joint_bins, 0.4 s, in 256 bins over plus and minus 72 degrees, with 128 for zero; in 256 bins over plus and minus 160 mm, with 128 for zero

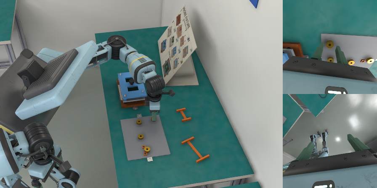R joints 28 131 36 121 142 -91 46, 328 -281 347, 0 0 -100, 0 -100 0, 110. L joints 114 62 -89 103 86 -86 59, 503 354 43, 0 0 -100, 31 -95 0, 39. Torso joints 363. Base. Camera 785 -789 1337, -21 68 -70, 96 29 0

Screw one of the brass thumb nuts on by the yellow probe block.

128 128 128 128 128 128 128 255 126 128 128 127 127 130 128 90 128 128 128 128
